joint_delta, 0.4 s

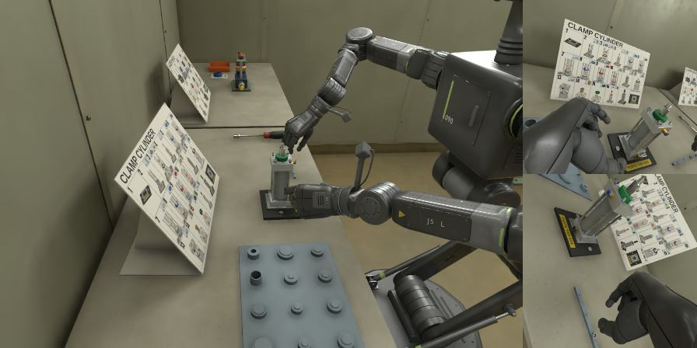R joints 104 61 -119 122 46 -49 44, 463 -236 76, 13 -22 -97, 85 53 0, 10, tips 15 29 125, 15 64 125, 6 44 74, -10 41 66, -21 39 59. L joints 86 60 -102 109 73 -10 78, 509 114 146, -1 -85 -53, -100 0 0, 40, tips 15 -9 124, 15 -85 125, 7 -44 74, -10 -41 66, -21 -39 60. Torso joints 273. Base. Camera 682 778 614, -9 -85 -53, -100 9 2

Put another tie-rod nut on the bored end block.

R450540470451437570497501t500500500i500500500m500499499r500500500l500500500 L503501500502502498500501t500500500i500500500m500500500r500500500l500500500 T498 B500500500
